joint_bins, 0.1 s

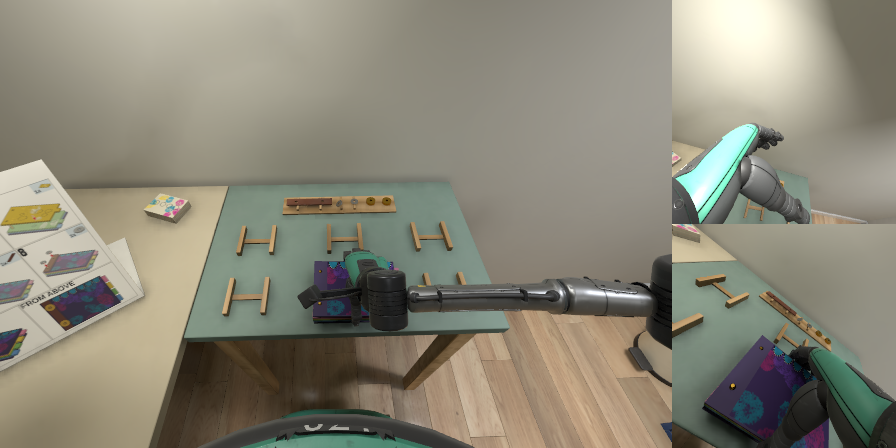R joints 56 40 -96 122 10 -76 92, 370 -34 28, 4 6 -100, 100 7 4, 96, tips 16 -20 118, 21 113 119, 4 107 125, -12 109 120, -27 105 102. L joints 73 38 -29 121 62 -91 107, 466 59 530, 24 -82 -51, -92 -35 14, 96, tips 15 12 123, 21 -106 124, 4 -106 125, -13 -107 122, -28 -104 102. Torso joints 332. Base. Head 0 48. Camera 99 0 564, 64 0 -77, 0 -100 0

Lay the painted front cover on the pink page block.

128 127 128 127 128 128 128 255 128 128 128 128 128 128 128 128 128 128 128 128 128 128 128 128 128 128 128 128 128 128 255 128 128 128 128 128 128 128 128 128 128 128 128 128 128 128 128 128 128 128 128 128
